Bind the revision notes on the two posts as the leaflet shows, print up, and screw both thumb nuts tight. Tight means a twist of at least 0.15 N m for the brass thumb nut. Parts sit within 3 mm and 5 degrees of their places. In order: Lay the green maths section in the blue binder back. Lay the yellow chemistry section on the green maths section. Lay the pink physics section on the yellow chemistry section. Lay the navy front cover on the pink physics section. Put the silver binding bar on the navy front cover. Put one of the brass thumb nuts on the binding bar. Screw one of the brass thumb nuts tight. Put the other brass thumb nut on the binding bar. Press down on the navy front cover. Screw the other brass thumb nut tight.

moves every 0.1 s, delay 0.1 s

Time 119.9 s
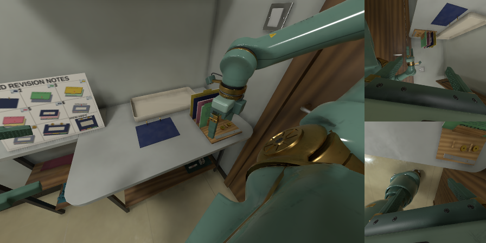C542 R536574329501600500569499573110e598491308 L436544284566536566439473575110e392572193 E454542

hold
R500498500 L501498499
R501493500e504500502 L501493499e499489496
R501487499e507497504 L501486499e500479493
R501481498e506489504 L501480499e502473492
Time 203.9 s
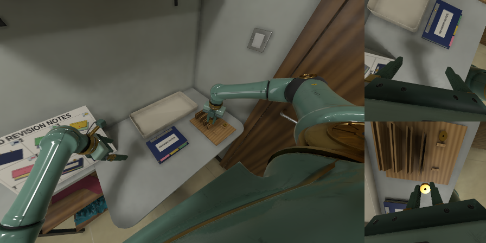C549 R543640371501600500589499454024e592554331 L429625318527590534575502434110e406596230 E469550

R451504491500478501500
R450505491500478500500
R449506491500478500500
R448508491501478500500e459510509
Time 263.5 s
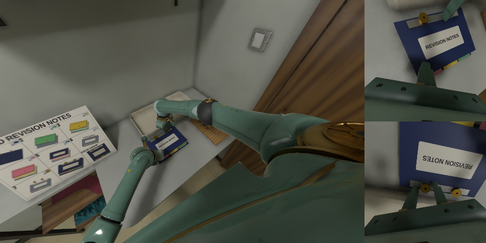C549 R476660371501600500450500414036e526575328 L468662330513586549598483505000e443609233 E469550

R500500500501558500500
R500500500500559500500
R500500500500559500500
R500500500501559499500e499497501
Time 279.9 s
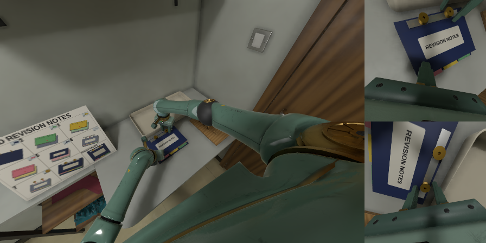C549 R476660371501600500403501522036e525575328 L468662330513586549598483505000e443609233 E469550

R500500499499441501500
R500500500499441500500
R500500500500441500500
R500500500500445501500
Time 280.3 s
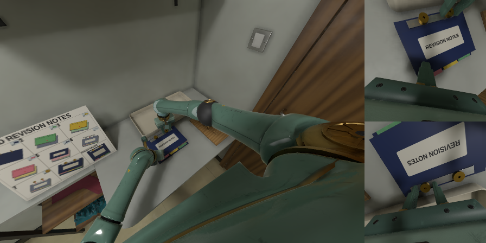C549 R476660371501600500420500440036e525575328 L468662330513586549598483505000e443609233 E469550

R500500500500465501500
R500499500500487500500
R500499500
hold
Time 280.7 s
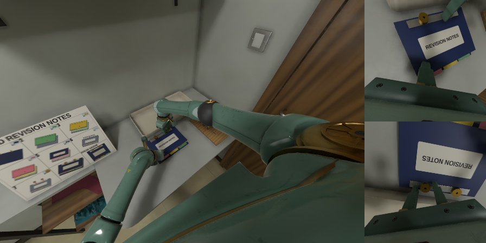C549 R476660371500600500452500412036e526576328 L468662330513586549598483505000e443609233 E469550

R500500500500504500464
R500500500500524500500e498496501
R500500500500546500500
R500500500500557500500
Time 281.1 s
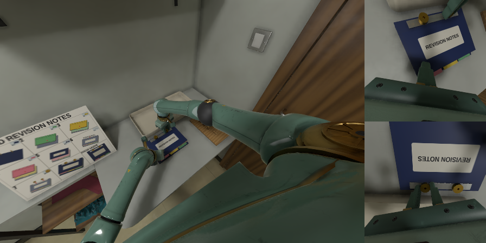C549 R476660371500600500433500426024e526575328 L468662330513586549598483505000e443609233 E469550

R500500501501560499500
R500500501501560499500
R500500501501559500500
R500500501501559500500
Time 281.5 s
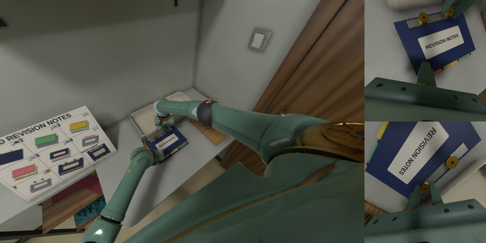C549 R476660371500600500400500504024e525575328 L468662330513586549598483505000e443609233 E469550

R500499501500559500500e500497502
R500499500500559499500
R501499500500559499500
R501499500500559499500
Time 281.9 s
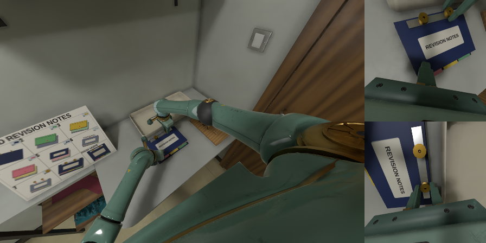C549 R476660371500600500439500579024e526575328 L468662330513586549598483505000e443609233 E469550

R500499500500559500500
R500499500501559500500
R500499500501559499500e499497502
R500500500500559499500
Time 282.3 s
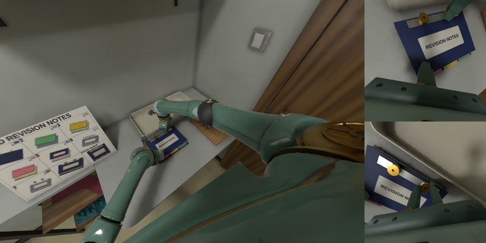C549 R476660371500600500521500598024e526575328 L468662330513586549598483505000e443609233 E469550

R500500500500559500500
R500499500501559500500
R500499501501560500500
R500499501500560500500e499497501
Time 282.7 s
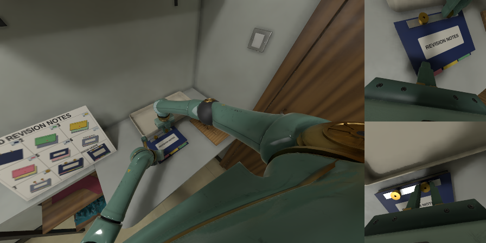C549 R476660371500600500588500547023e526575328 L468662330513586549598483505000e443609233 E469550

R500499501500559500500
R500499501501559500500
R500499501501560499500
R500499500500560499500
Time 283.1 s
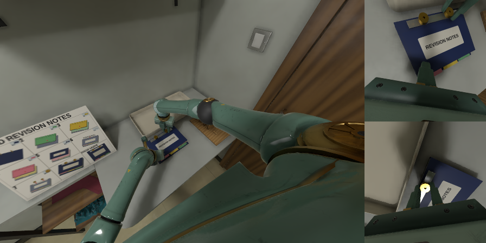C549 R476660371500600500593500463023e526574329 L468662330513586549598483505000e443609233 E469550

R500499500500559500500
R500499500501559500500e501497502
R500499500501556500500
R500499500500536500500
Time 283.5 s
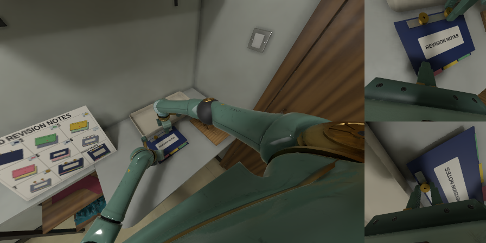C549 R476660371500600500532500405023e525574329 L468663330513586549598483505000e443609233 E469550

R500499500500510500513
R500499500500483500500
R500499500500463500500
R500500500500453500500
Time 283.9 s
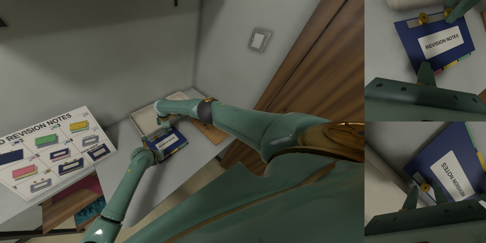C549 R476660371500600500530500405036e526574329 L468663330513586549598483505000e443609233 E469550

R500500500500451500500
R500500500500451500500
R500500500499452500500e499499501
R500500500499452500500
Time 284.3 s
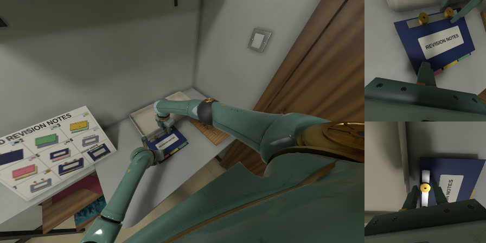C549 R476660371500600500586500448036e526575329 L468663330513586549598483505000e443609233 E469550

R500500500500452500500
R500500500500451500500
R500500500500454500500
R500500500499471500500
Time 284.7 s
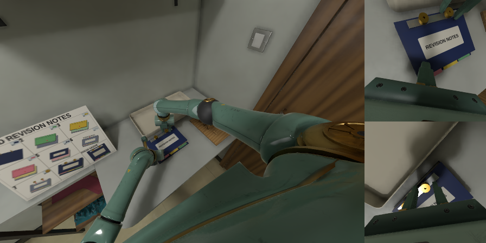C549 R476660371500600500599500517036e526574329 L468662330513586549598483505000e443609233 E469550

hold
R500500500500499500500
hold
hold
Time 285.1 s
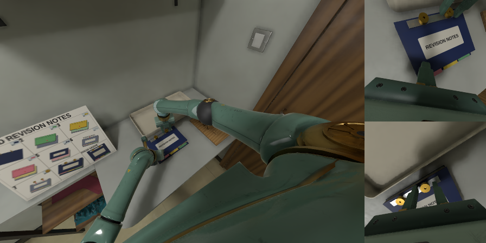C549 R476660371500600500594500533036e525575328 L468662330513586549598483505000e443609233 E469550

R500499500500524500463
R500499500500547500500e500497502
R500500500501557500500
R500500500501558499500
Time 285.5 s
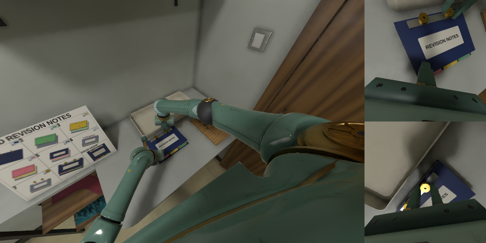C549 R476660371500600500600500490024e525574329 L468662330513586549598483505000e443609233 E469550

R500500500500558500500
R500500500500554500500
R500500500500534500500
R499500500500513500500
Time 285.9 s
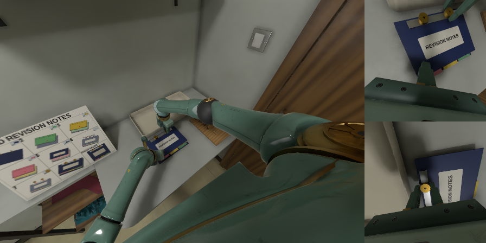C549 R476660371500600500563499423024e525574329 L468662330513586549598483505000e443609233 E469550

hold
hold
R500500500500511500500
R500500500501520500500
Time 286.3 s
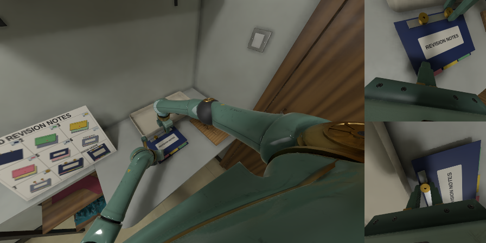C549 R476660371500600500558499419024e525574329 L468662330513586549598483505000e443609233 E469550

R500500500501515500500
R500500500500506500500
hold
hold
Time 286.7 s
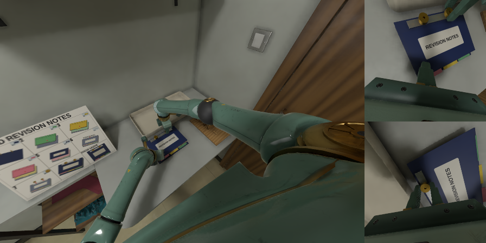C549 R476660371500600500543500410024e526574329 L468662330513586549598483505000e443609233 E469550

R499500500500510500500
R499500500500518500500e498496501
R500500500500514500500
hold
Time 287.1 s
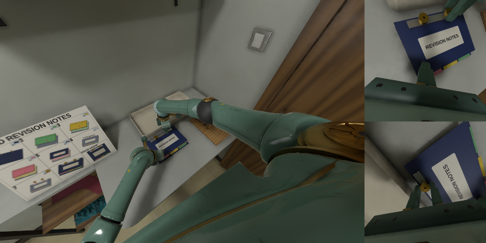C549 R476660371500600500529500404024e525574329 L468662330513586549598483505000e443609233 E469550

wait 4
R501500501
hold
hold
R501500501500510500500
R501500501500518500500
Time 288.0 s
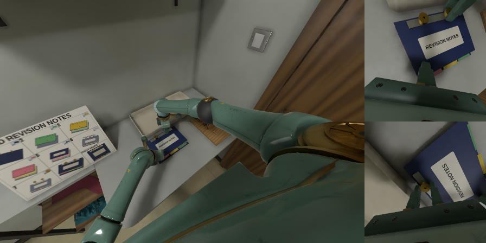C549 R476660371500600500527500404024e525574329 L468662330513586549598483505000e443609233 E469550

R501500500500514500500
hold
hold
hold
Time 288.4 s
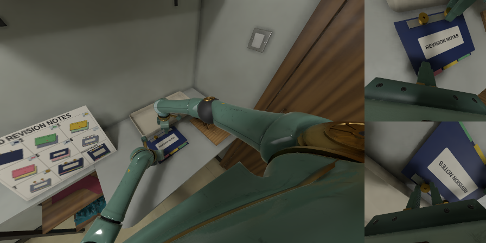C549 R476660371500600499510499400024e526574329 L468662330513586549598483505000e443609233 E469550

hold
hold
R499500500
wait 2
R499500500500500500514
hold
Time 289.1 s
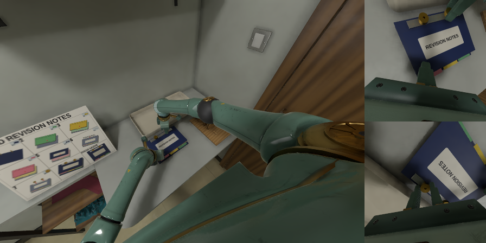C549 R476660371500600499510499400023e526574329 L468662330513586549598483505000e443609233 E469550

hold
hold
R500496500 L500500499
R500489500 L500493499
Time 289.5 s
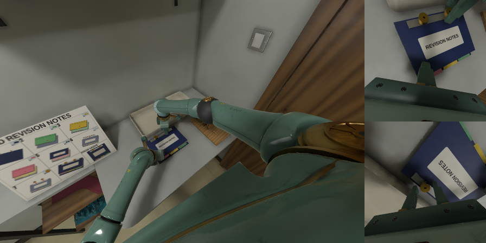C549 R476660371500600499510499400037e525574329 L468662330513586549598483505000e443609233 E469550

R501479503501500500528 L498481496500500500540
R504470507 L496468492500500500540
R508466514 L493461485500500500540
R512464522499500500500 L490459478500500500533
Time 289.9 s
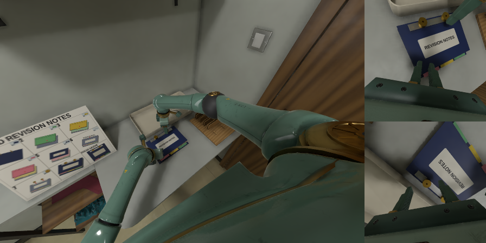C549 R477652372500600501510501400065e531570333 L468655328513586549598483505033e443609231 E469550

R514466526 L488461474
R515469527 L487466472
R513476523 L489473476
R511484517 L492482482
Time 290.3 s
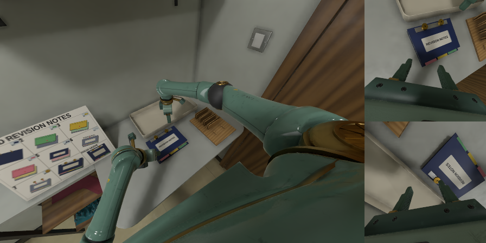C549 R482638382500600500510500400065e535563337 L463638318513586549598482504066e442612223 E469550

R506491510 L495490489
R503496505 L497495495
hold
hold
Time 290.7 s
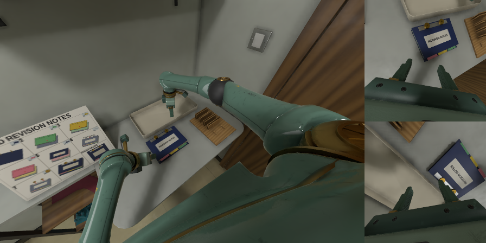C549 R485633387500600500510500400065e534560338 L461633313513586549598482505066e441613219 E469550

hold
hold
hold
hold
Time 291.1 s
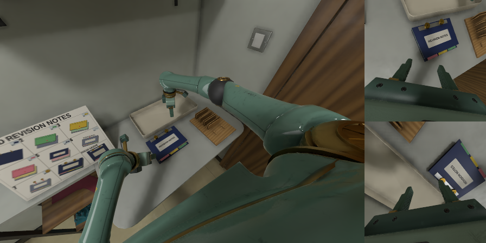C549 R485633387500600500510500400065e534560338 L461633313513586549598482505066e441613219 E469550

hold
hold
hold
hold
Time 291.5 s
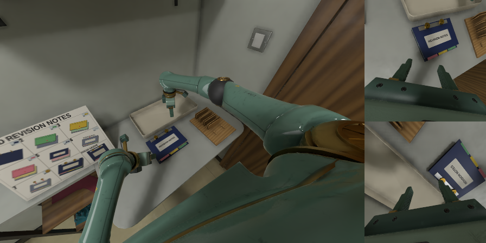C549 R485633387500600500510500400065e534560338 L461633313513586549598482505066e441613219 E469550

done
